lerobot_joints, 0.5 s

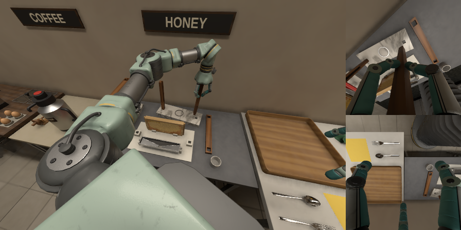R joints 114 43 -92 106 -111 122 113, 451 -206 397, 0 0 -100, 0 100 0, 142, tips 0 -82 147, 71 41 147, -71 41 147. L joints 92 36 -88 66 -128 115 -75, 612 300 254, -1 1 -100, 40 -92 -1, 15, tips 0 13 144, 15 -7 146, -16 -8 146. Torso joints 421. Base. Head 41 47. Camera 87 53 676, 51 45 -73, 66 -75 0
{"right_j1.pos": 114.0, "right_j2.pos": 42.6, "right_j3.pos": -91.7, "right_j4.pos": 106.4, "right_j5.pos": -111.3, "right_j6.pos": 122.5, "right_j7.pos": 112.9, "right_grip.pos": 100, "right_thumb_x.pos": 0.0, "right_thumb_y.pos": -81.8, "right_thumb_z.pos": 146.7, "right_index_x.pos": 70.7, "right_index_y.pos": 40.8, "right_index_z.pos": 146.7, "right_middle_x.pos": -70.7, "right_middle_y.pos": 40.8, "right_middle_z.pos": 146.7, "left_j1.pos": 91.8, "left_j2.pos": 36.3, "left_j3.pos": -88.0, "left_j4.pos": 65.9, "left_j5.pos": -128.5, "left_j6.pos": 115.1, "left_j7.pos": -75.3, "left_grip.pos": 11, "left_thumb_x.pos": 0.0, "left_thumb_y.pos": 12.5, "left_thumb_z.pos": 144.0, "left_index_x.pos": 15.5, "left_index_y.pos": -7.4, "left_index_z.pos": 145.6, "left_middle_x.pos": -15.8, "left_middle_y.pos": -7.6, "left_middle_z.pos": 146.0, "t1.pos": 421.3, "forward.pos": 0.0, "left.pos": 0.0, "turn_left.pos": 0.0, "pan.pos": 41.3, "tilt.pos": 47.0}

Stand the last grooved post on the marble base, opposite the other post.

{"right_j1.pos": 114.0, "right_j2.pos": 42.7, "right_j3.pos": -91.6, "right_j4.pos": 106.5, "right_j5.pos": -111.2, "right_j6.pos": 122.5, "right_j7.pos": 112.9, "right_grip.pos": 100, "right_thumb_x.pos": 0.0, "right_thumb_y.pos": -81.8, "right_thumb_z.pos": 146.7, "right_index_x.pos": 70.7, "right_index_y.pos": 40.8, "right_index_z.pos": 146.8, "right_middle_x.pos": -70.7, "right_middle_y.pos": 40.8, "right_middle_z.pos": 146.8, "left_j1.pos": 88.7, "left_j2.pos": 33.7, "left_j3.pos": -87.9, "left_j4.pos": 61.9, "left_j5.pos": -128.2, "left_j6.pos": 110.6, "left_j7.pos": -78.0, "left_grip.pos": 0, "left_thumb_x.pos": 0.0, "left_thumb_y.pos": 2.5, "left_thumb_z.pos": 138.0, "left_index_x.pos": -17.5, "left_index_y.pos": 0.7, "left_index_z.pos": 123.6, "left_middle_x.pos": 17.2, "left_middle_y.pos": 1.5, "left_middle_z.pos": 124.9, "t1.pos": 421.4, "forward.pos": 0.1, "left.pos": -0.1, "turn_left.pos": 0.0, "pan.pos": 41.3, "tilt.pos": 47.0}
